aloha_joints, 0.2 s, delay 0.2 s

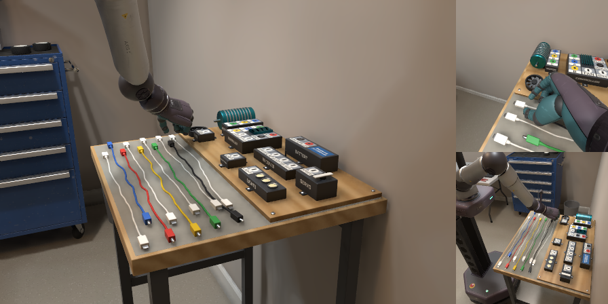R joints 18 67 36 107 -12 -25 12, 552 226 862, -1 61 -79, 100 1 0, 9, tips 15 30 124, 15 65 126, 6 44 74, -10 40 66, -22 39 59. Torso joints 752. Base. Camera 265 -842 1190, 36 87 -34, 92 -39 -2
[0.311, 1.164, 0.633, 1.869, -0.204, -0.440, 0.215, 0.10, 0.015, 0.030, 0.124, 0.015, 0.065, 0.126, 0.006, 0.044, 0.074, -0.010, 0.040, 0.066, -0.022, 0.039, 0.059, 0.752, 0.000, 0.000, 0.000]

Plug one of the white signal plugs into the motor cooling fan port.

[0.236, 1.217, 0.604, 1.809, -0.180, -0.462, 0.200, 0.10, 0.015, 0.030, 0.124, 0.015, 0.065, 0.126, 0.006, 0.043, 0.074, -0.010, 0.040, 0.066, -0.021, 0.039, 0.059, 0.752, 0.000, 0.000, 0.000]
